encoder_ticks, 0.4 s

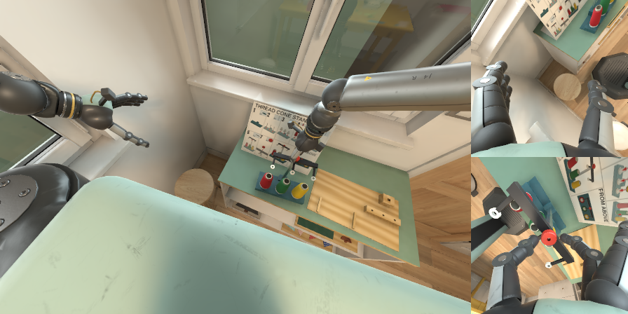R joints 110 18 -131 100 -53 14 -161, 520 -112 274, -1 0 -100, 87 -49 -1, 35, tips 0 -27 145, 23 102 129, 0 25 147, -23 103 129. L joints 84 127 -75 138 -53 22 138, 354 422 463, 56 -36 -75, -80 -49 -36, 126, tips 0 76 145, 23 -74 147, 0 -74 147, -23 -74 147. Torso joints 846. Base. Camera 117 24 837, 48 16 -86, 32 -95 0
3304,2254,561,3191,1443,2204,219,35,0,-27,145,23,102,129,0,25,147,-23,103,129,3007,3488,1199,3616,1443,2297,3615,126,0,76,145,23,-74,147,0,-74,147,-23,-74,147,846,0,0,2048

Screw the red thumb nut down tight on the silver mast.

3299,2258,569,3193,1438,2195,260,10,0,-19,145,23,103,129,0,18,147,-23,103,129,3007,3488,1200,3616,1443,2297,3615,126,0,76,145,23,-74,147,0,-74,147,-23,-74,147,846,0,0,2048
